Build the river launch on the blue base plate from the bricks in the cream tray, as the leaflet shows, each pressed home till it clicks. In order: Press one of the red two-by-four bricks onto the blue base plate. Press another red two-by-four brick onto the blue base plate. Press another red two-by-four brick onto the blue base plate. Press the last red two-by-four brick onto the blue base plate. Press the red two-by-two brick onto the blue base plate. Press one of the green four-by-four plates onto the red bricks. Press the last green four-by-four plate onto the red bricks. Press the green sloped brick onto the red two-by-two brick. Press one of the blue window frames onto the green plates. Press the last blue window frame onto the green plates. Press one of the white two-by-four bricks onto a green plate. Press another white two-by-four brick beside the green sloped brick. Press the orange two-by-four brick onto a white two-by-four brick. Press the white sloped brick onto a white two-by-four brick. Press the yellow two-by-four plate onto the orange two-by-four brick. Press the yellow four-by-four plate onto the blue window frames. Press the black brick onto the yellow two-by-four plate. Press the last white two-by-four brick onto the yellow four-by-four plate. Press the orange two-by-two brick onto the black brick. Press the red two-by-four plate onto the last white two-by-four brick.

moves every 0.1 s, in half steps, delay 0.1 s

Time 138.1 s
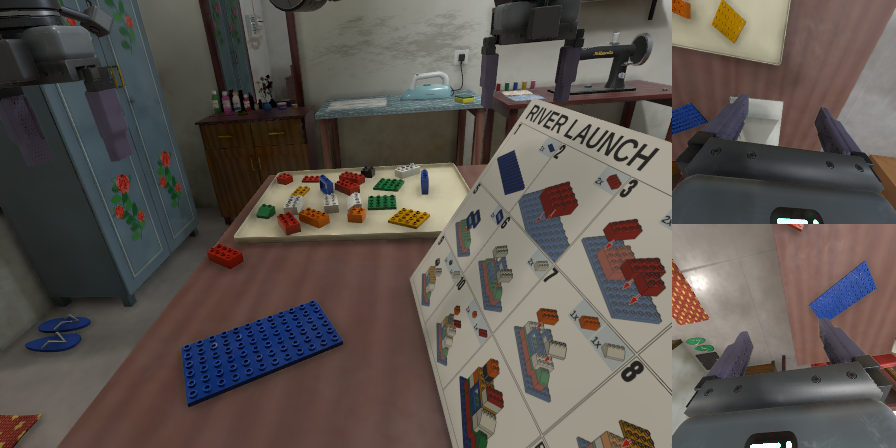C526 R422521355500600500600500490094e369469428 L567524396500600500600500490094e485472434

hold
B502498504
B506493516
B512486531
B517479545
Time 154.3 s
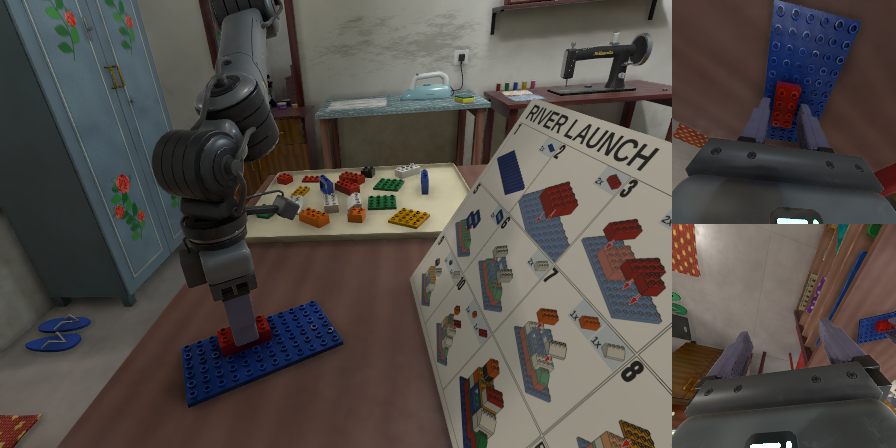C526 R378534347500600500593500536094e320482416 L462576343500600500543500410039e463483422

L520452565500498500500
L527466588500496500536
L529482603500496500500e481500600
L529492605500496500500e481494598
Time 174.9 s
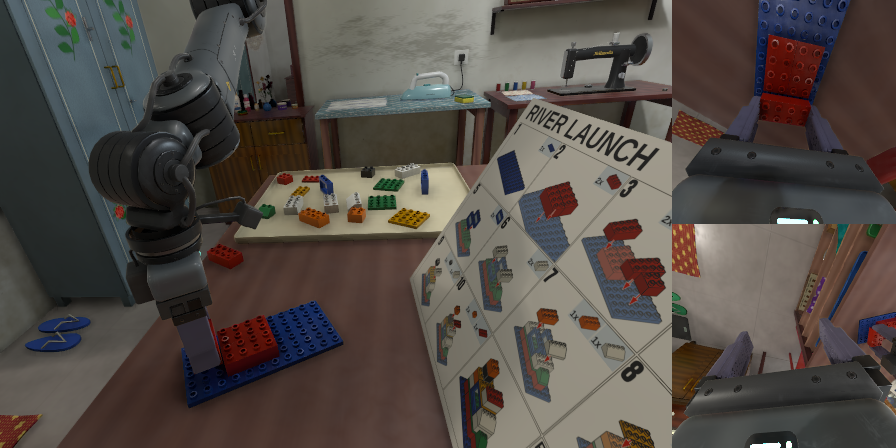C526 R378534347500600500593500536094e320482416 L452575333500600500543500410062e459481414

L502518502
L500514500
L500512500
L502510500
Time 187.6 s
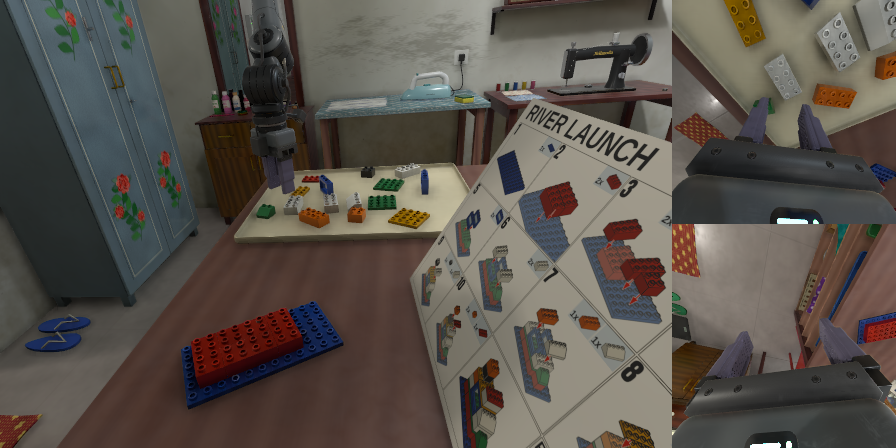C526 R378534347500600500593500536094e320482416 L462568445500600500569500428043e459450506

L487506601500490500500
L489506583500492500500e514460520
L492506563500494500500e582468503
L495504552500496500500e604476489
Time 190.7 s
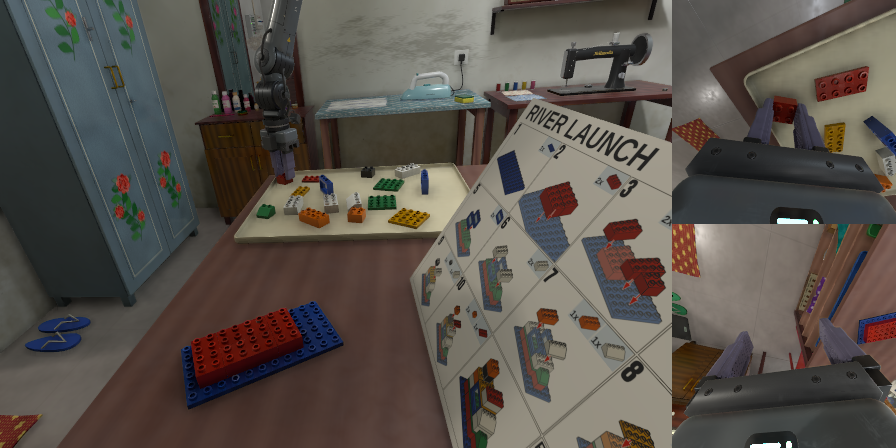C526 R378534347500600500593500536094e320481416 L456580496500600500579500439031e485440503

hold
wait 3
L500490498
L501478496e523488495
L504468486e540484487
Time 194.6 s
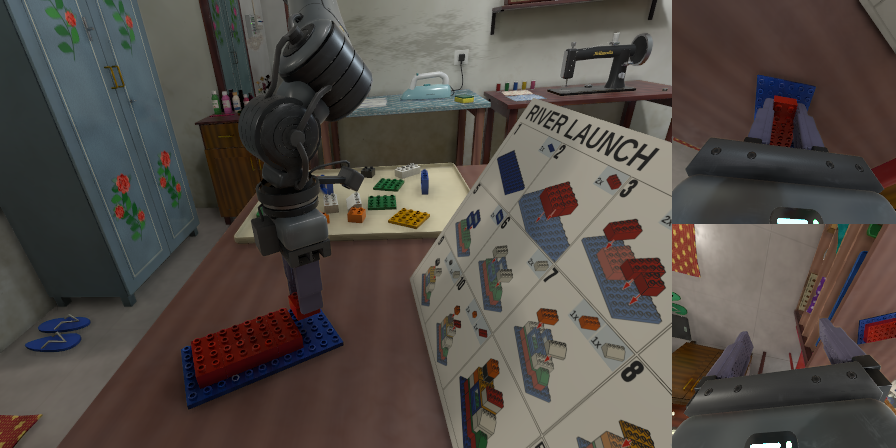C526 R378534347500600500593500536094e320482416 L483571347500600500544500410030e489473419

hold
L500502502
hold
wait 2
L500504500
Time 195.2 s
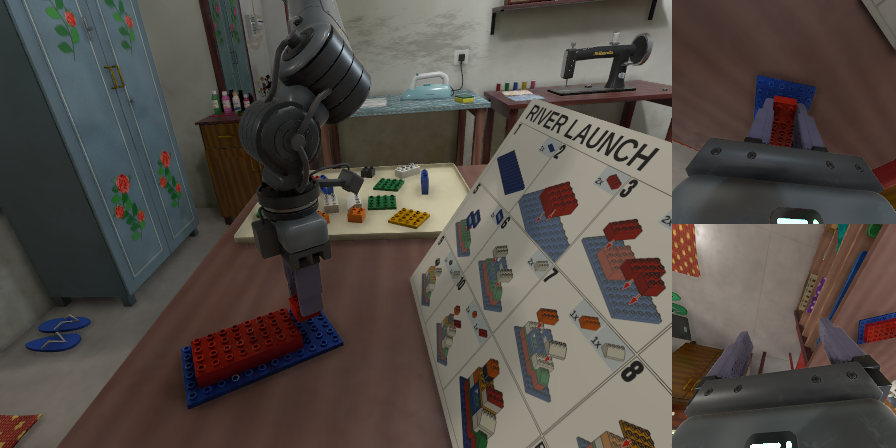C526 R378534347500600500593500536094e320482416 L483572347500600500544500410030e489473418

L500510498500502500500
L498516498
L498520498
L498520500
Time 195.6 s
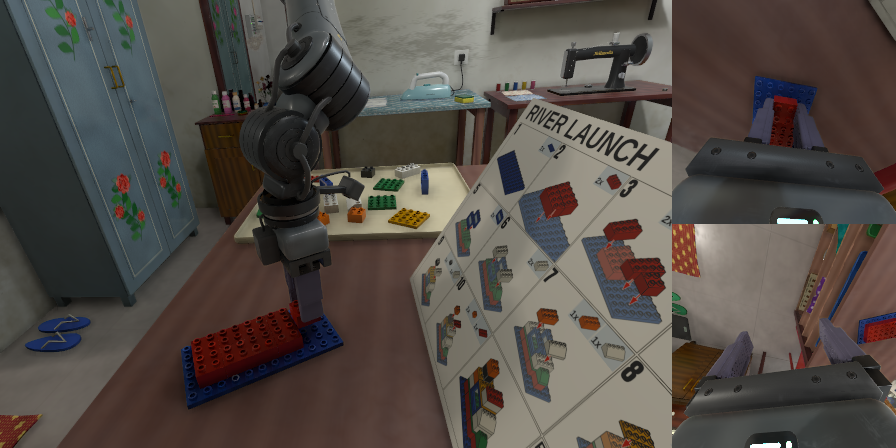C526 R378534347500600500593500536094e320482416 L482575347500600500543500410030e488473417

L498514500
L498510500
L500508498
L498510500
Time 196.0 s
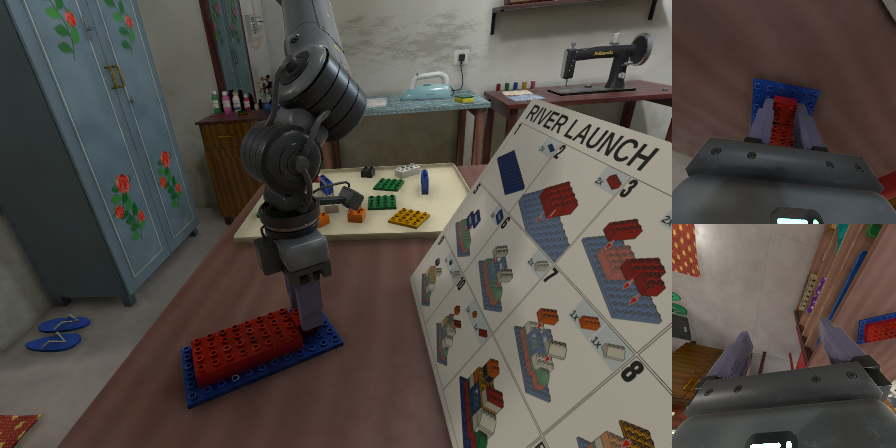C526 R378534347500600500593500536094e320482416 L482578347500600500543500410030e487473416

L498512502
L498516504
L498520504
hold
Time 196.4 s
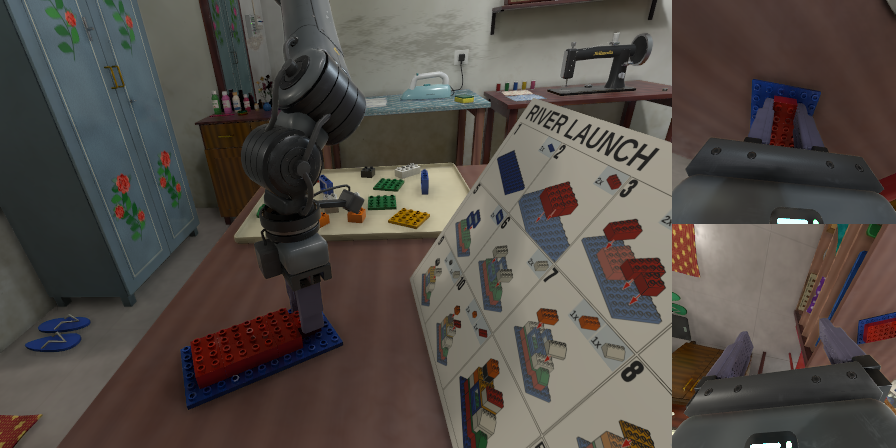C526 R378534347500600500593500536094e320482416 L482579347500600500543500410030e487473416

hold
hold
L500508502
L500502500500500500510
L500500500500500500509
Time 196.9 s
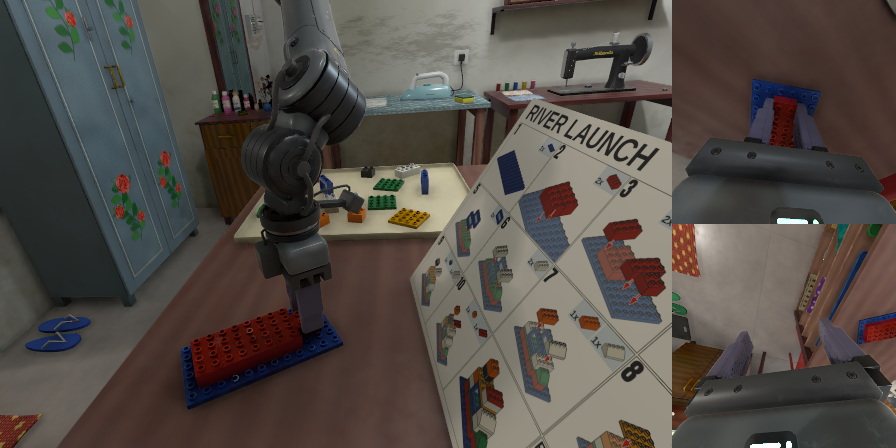C526 R378534347500600500593500536094e320482416 L482579347500600500543500410030e487473416

hold
hold
L502498500
L502490500
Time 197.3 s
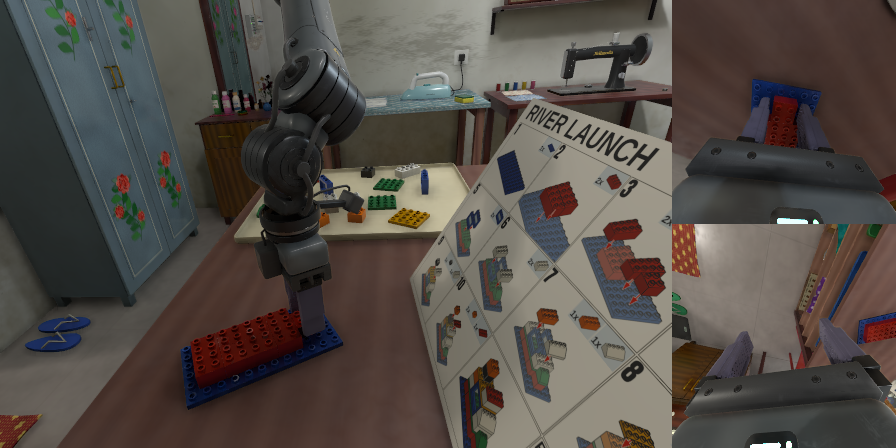C526 R378534347500600500593500536094e320482416 L482579347500600500543500410039e487473415

L501480504
L506468519500502500500
L513462538500506500500
L524468566500510500500
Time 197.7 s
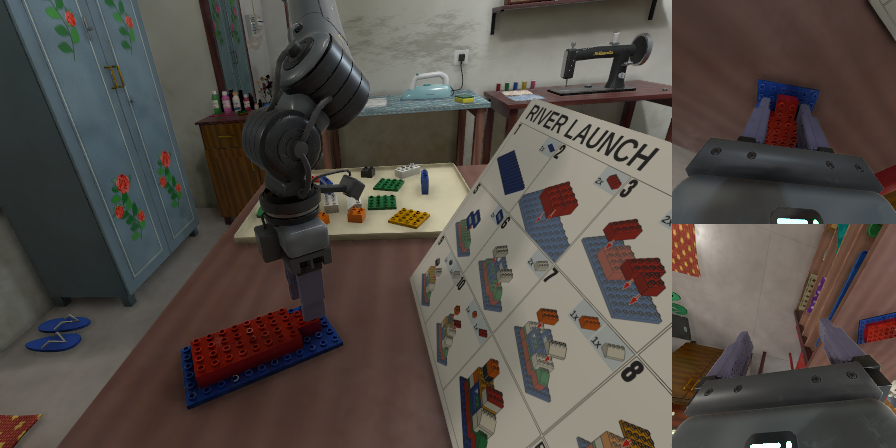C526 R378534346500600500593500536094e320482416 L483573350500600500542500409039e489473419

L531480587502514500536
L532492597502516500500
L532498595500514502500
L534502595500514502500
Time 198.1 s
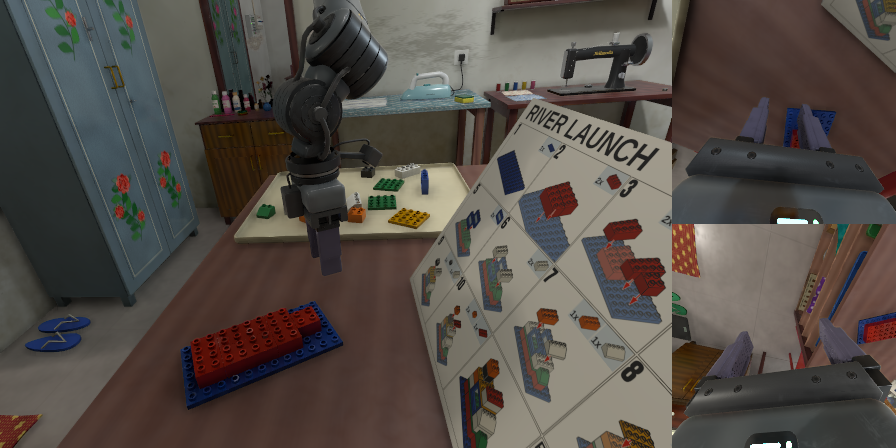C526 R378534347500600500593500536094e320482416 L490569368500600500532500405049e498469435

L536502597500516500500
L534502597500516500500
L532504595500514500500
L534504595500514500500
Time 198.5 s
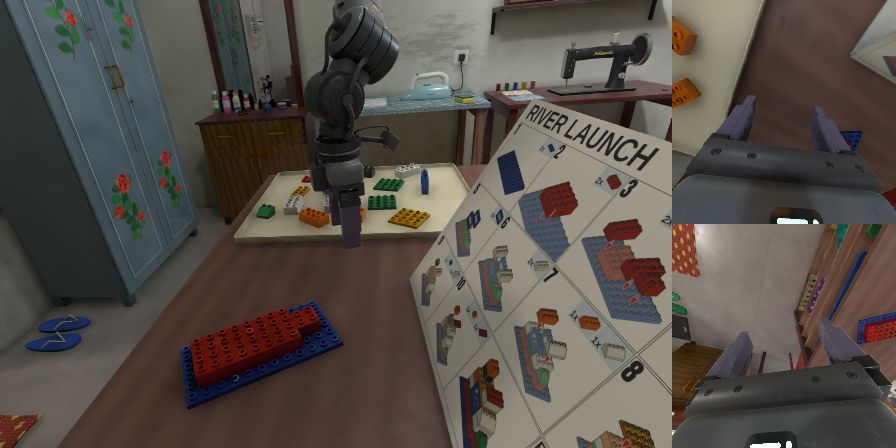C526 R378534347500600500593500536094e320482416 L497570390500600500521500402075e506461452

L534502597500516500500
L534502597500516500500
L534504597500516500500
L534504595500514500500
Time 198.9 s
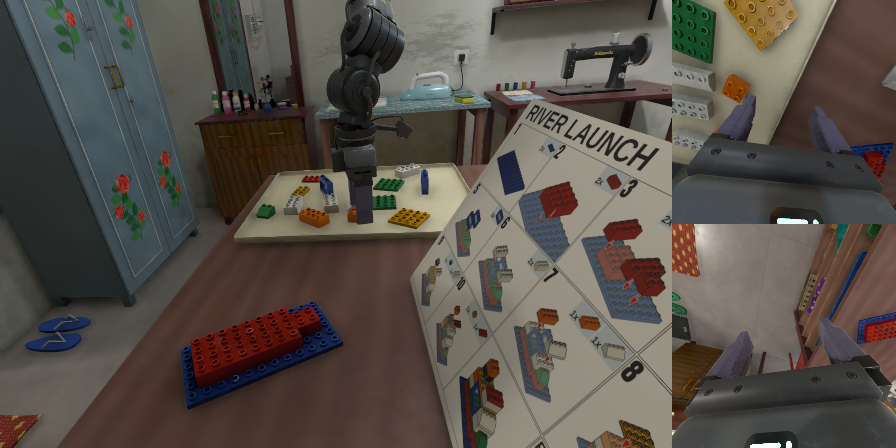C526 R378534347500600500593500536094e320482416 L505570411500600500509500400075e513449464

L534502595500514500500
L534502595500516500500
L532504593500514500500
L530508582500512500500
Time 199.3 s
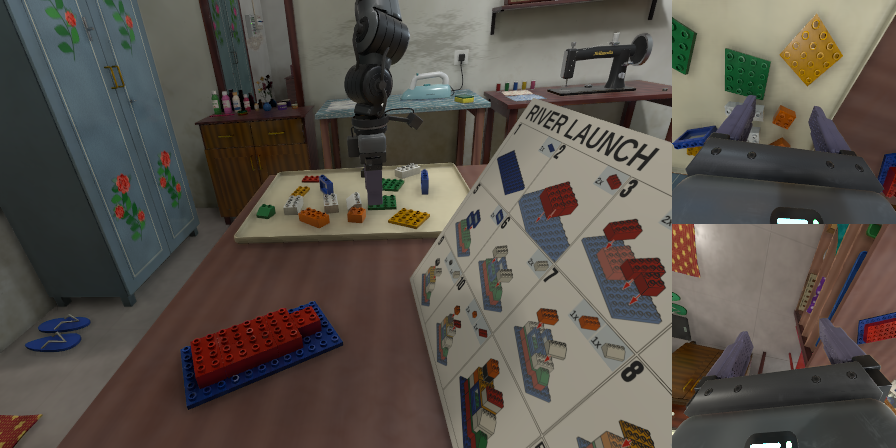C526 R378534347500600500593500536094e320482416 L513571432500600500498500400075e517438471

L524510568500510500500
L514510544500508500500
L509512525
L503510510
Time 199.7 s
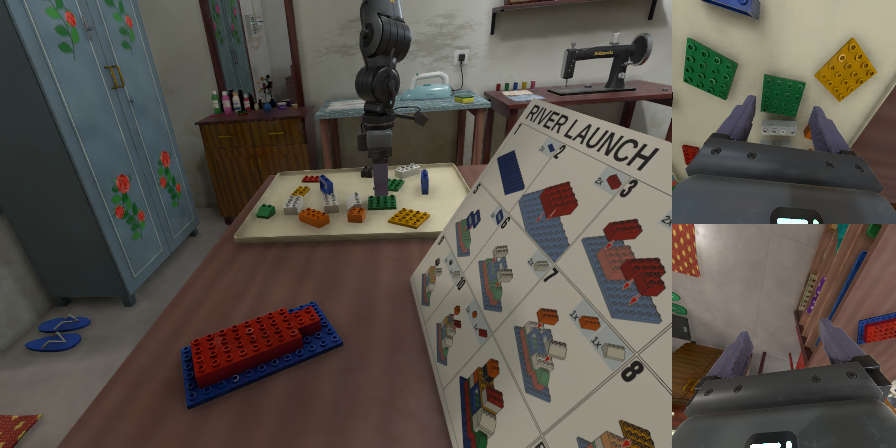C526 R378534347500600500593500536094e320482416 L517573445500600500491500400075e518433474

L500506502
hold
hold
hold
L500514498
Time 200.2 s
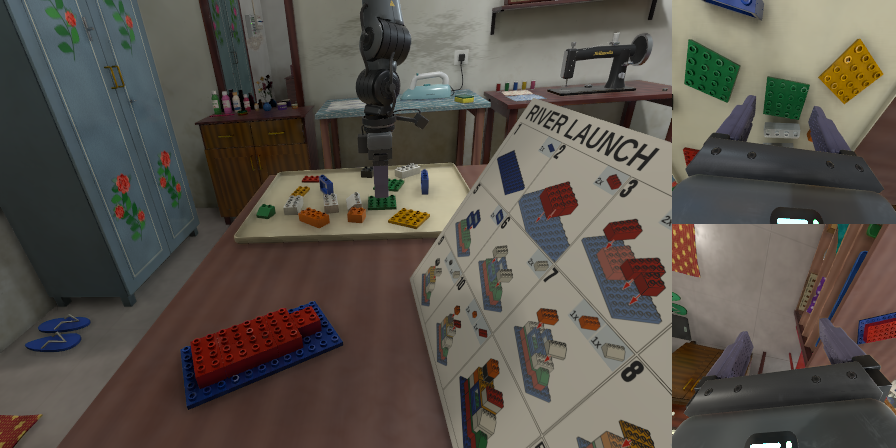C526 R378534347500600500593500536094e320482416 L517574446500600500491500400075e518434474

L498530498500502500500
L496536498
L500532500
L502522500
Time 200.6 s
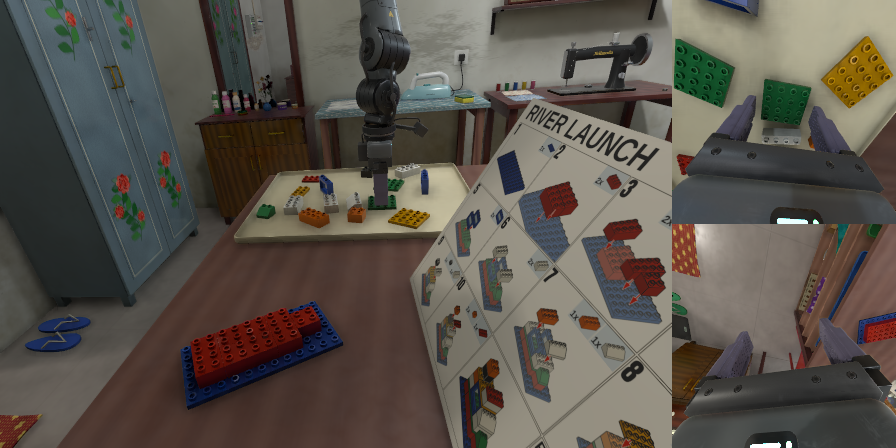C526 R378534347500600500593500536094e320482416 L517579445500600500490500400075e515439474

L500510500
hold
hold
L500500500500500500476
hold
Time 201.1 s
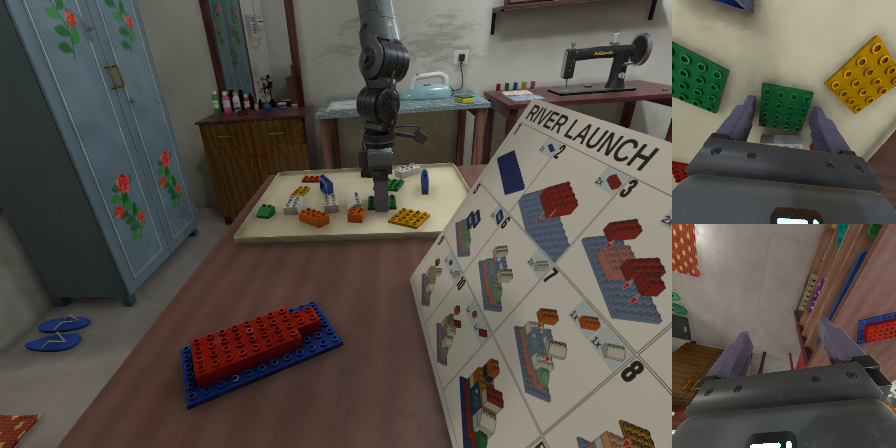C526 R378534347500600500593500536094e320482416 L517582445500600500490500401075e513442473

hold
hold
hold
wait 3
L500490500
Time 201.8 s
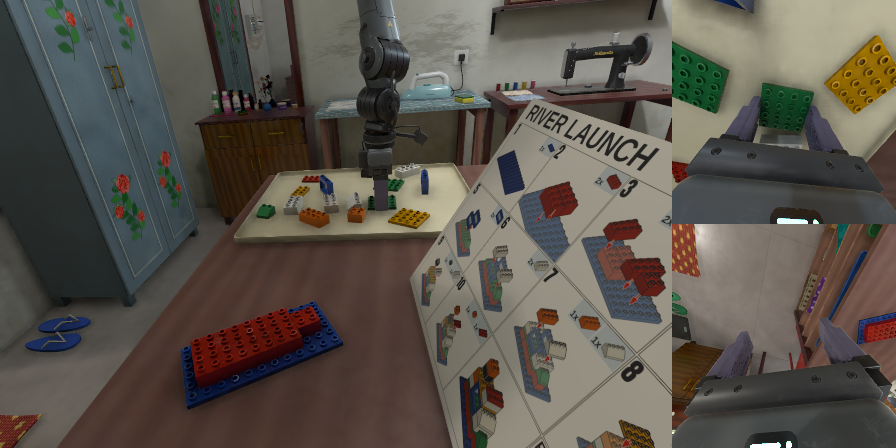C526 R378534347500600500593500536094e320482416 L517582445500600500490500401063e513442473

L498478500
L495464489500498500500
L487454474500496500500
L474458448500492500500
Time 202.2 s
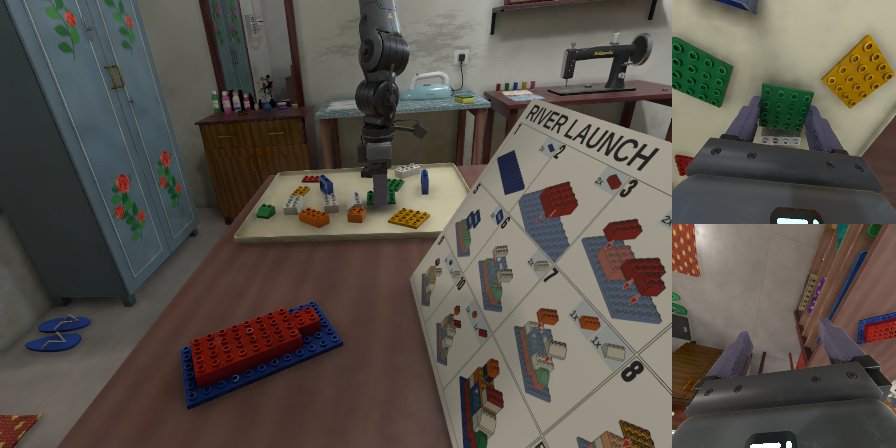C526 R378534347500600500593500536094e320482416 L516578444500600500491500400063e516438474

L461470426500490500500
L451484413500488500500e489530491
L449494409500488500500
L451498411500488502500
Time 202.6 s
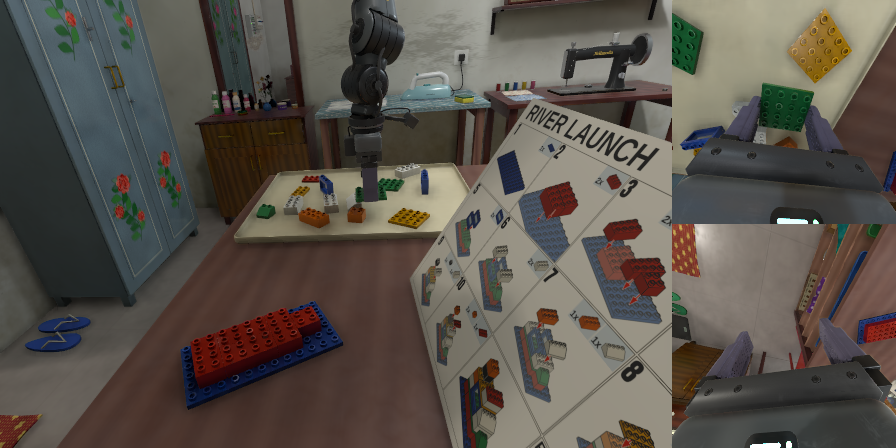C526 R378534347500600500593500536094e320482416 L509571430501600500498500400063e517438472

L451500409500488502500
L451500409500486500500
L449500409500486500500
L449500409500488500500
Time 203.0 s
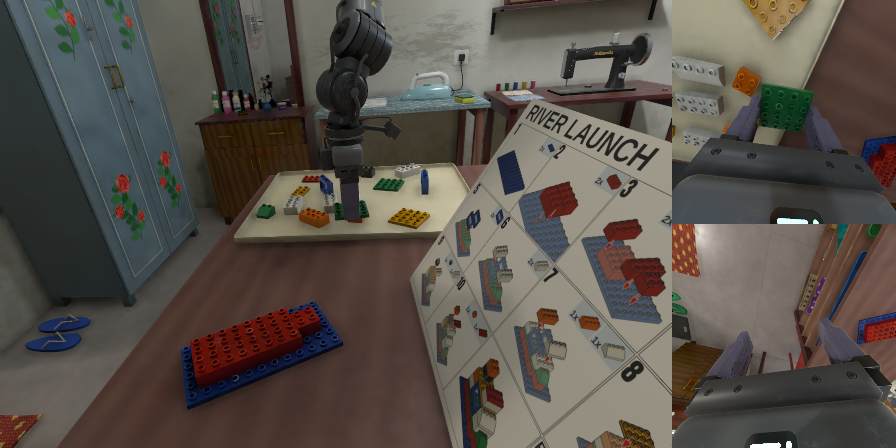C526 R378534347500600500593500536094e320482416 L498571410500600500508500400063e511450466

L451500409500488500500
L451500409500488500500
L451500409500488500500
L451500409500486500500
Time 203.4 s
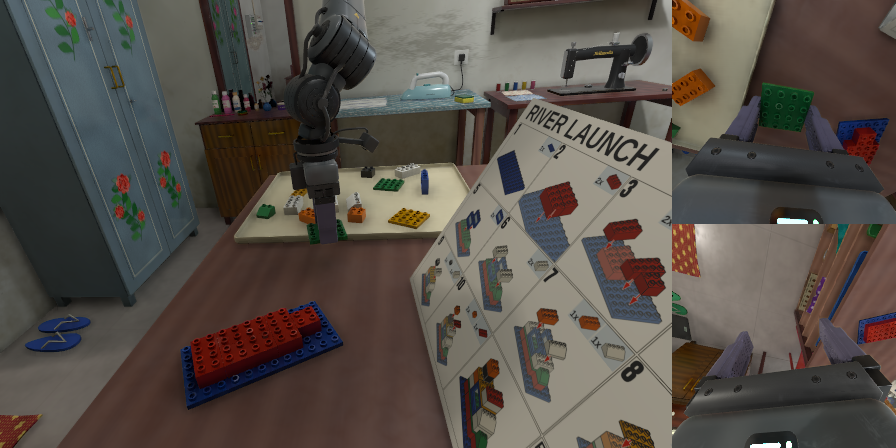C526 R378534347500600500593500536094e320482416 L487570390500600500517500401063e504463455

L451500409500486498500
L451500411500488498500
L449500411500488500500
L451500409500488500500
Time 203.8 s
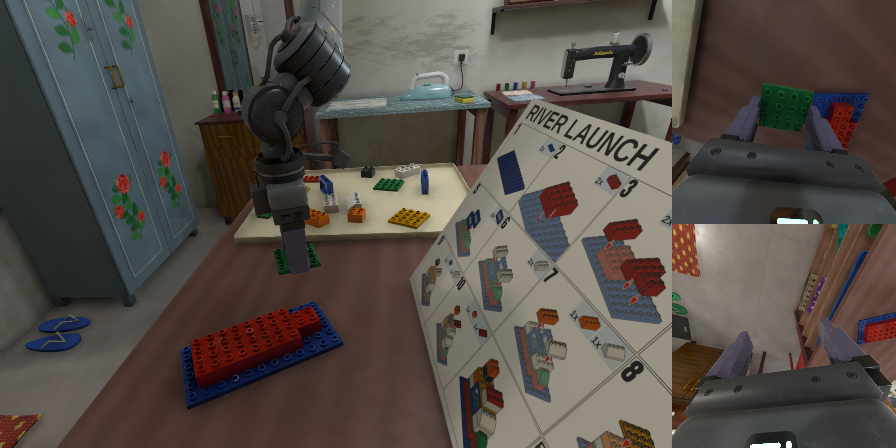C526 R378534347500600500593500536094e320482416 L476571370500600500527500404063e494472439

L451498409500488500500
L451500409500488500500
L453502413500488500500
L458504422500488500500
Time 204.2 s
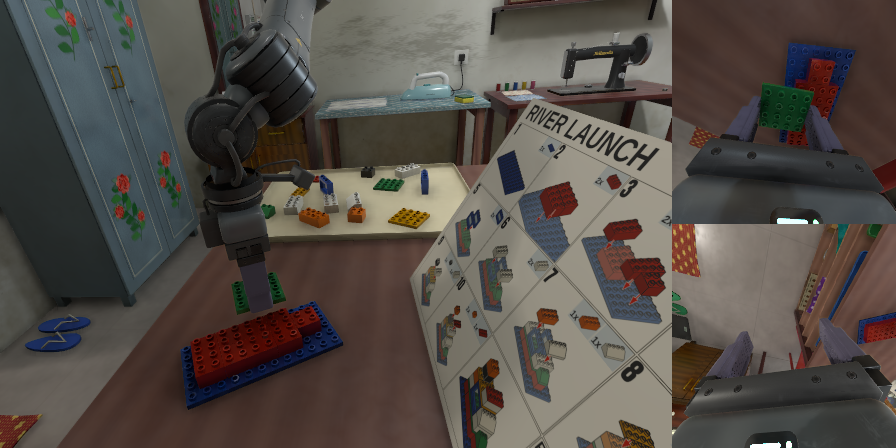C526 R378534347500600500593500536094e320482416 L464571350500600500536500407063e483477421

L466506437498490500500
L477508459498494500500
L489510478
L495510491500498500500
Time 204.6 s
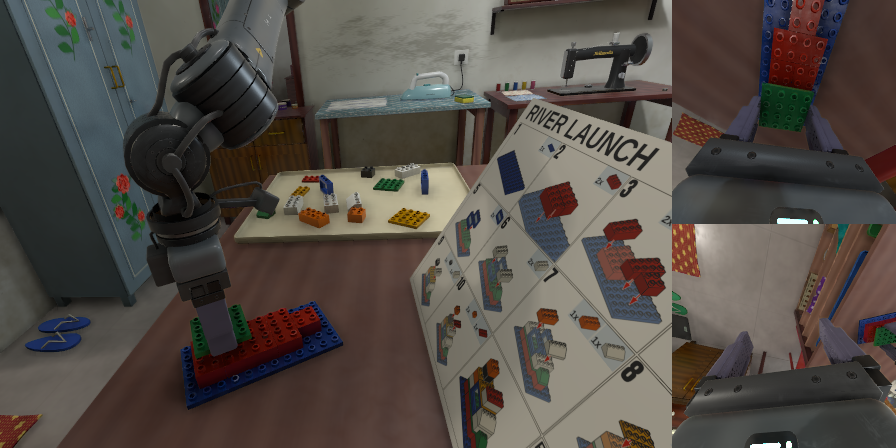C526 R378534347500600500593500536094e320482416 L457572336500600500542500409063e475476408

L498508498
L500506500
hold
hold
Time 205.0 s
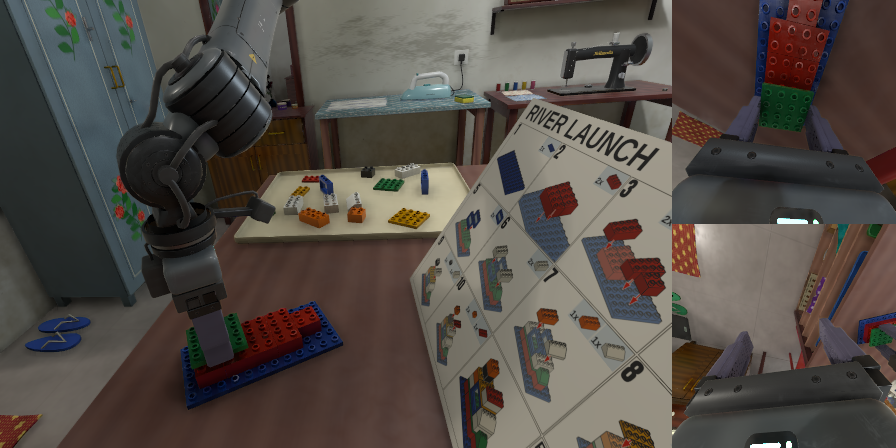C526 R378534347500600500593500536094e320482416 L456574335500600500543500410063e473475406

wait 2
L500502500
L500504500
L500506500
L500510500
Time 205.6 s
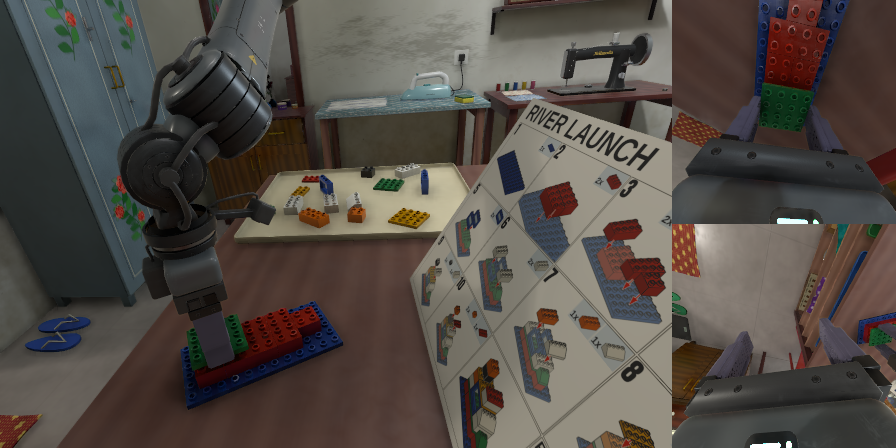C526 R378534347500600500593500536094e320482416 L456574335500600500543500410063e473475406

L500510500
L500508500
L498514502
L497522506
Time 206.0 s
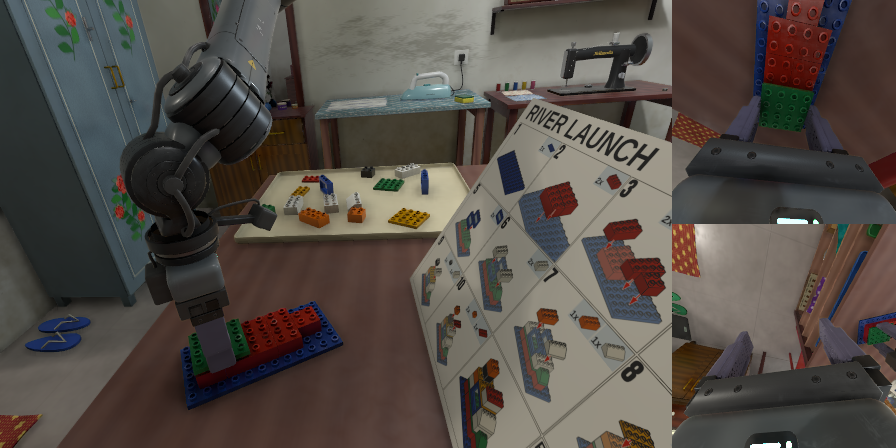C526 R378534347500600500593500536094e320482416 L456576335500600500543500410063e473475405

L495530507
L495538509
hold
L496528512
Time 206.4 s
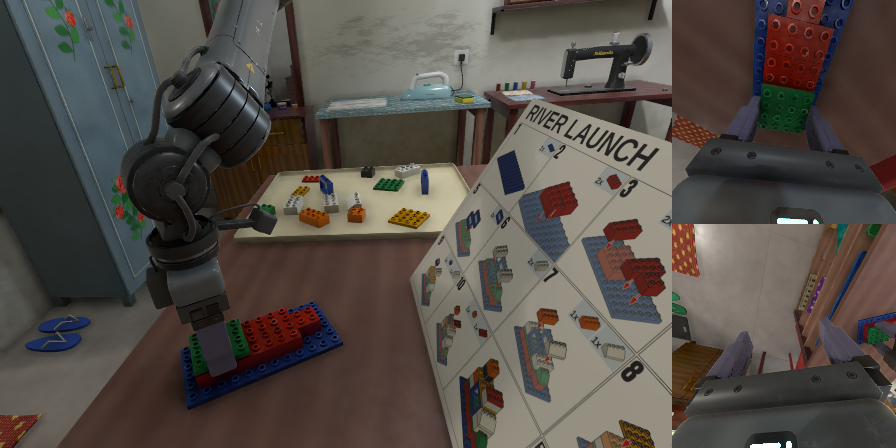C526 R378534347500600500593500536094e320481416 L456578335500600500543500410064e472475405

hold
hold
L495536511
L494542513
L494538513
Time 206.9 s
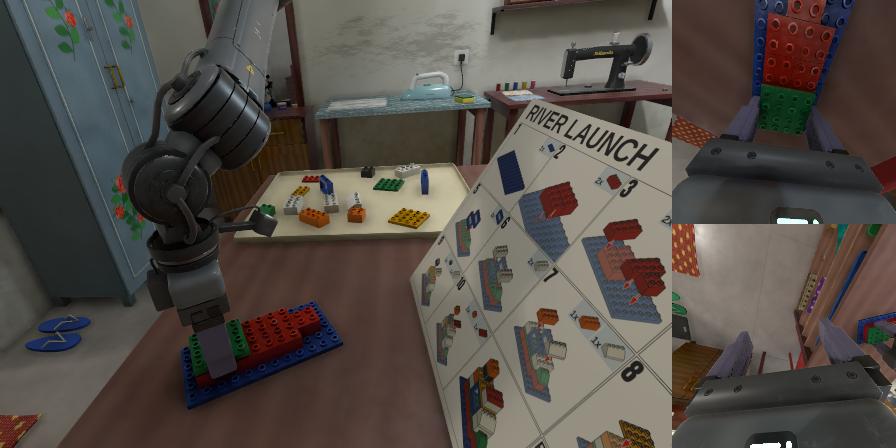C526 R378534346500600500593500536094e320482416 L456578334500600500543500410064e472475404

hold
hold
L497516508
L500504502502500500510
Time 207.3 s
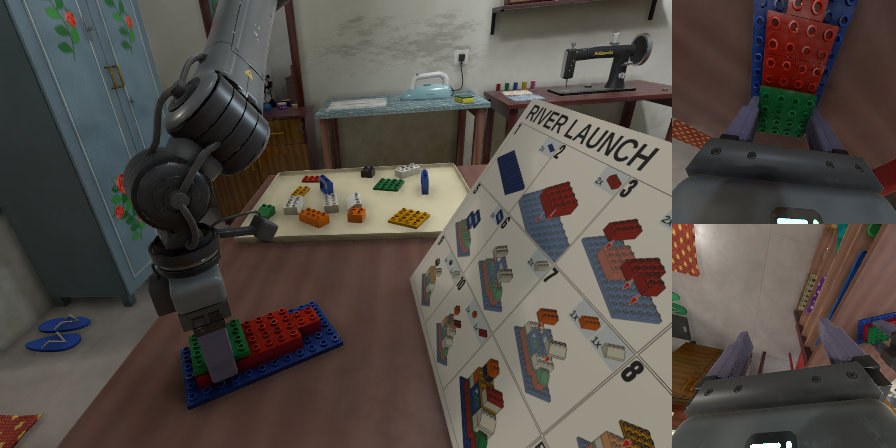C526 R378534346500600500593500536094e320482416 L456580334500600500543500410063e472475404

L500500500500500500507
hold
hold
L500498500
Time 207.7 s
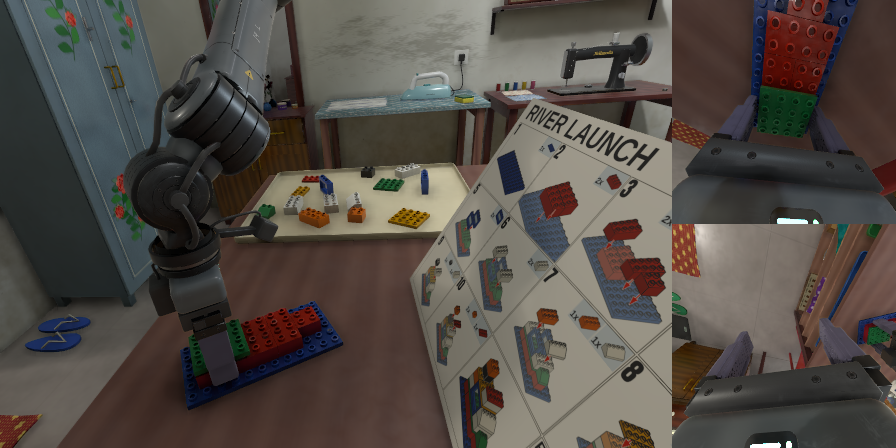C526 R378534347500600500593500536094e320482416 L456580334500600500543500410070e472475404

L500484500
L502470500
L502470500
L502480500
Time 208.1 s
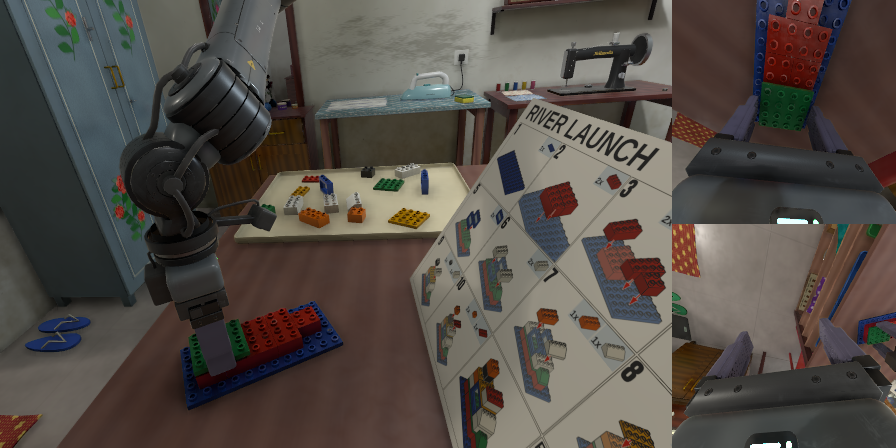C526 R378534347500600500593500536094e320482416 L456575334500600499543499410070e473475406

hold
L502498500
L500500500502502500468
L500500500
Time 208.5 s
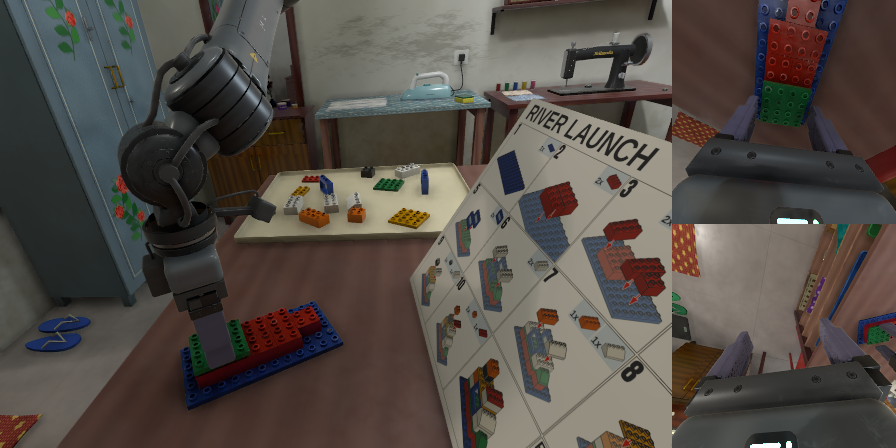C526 R378534347500600500593500536094e320482416 L456573335500600500543500410070e474475407

L500500498500500500500
hold
hold
hold
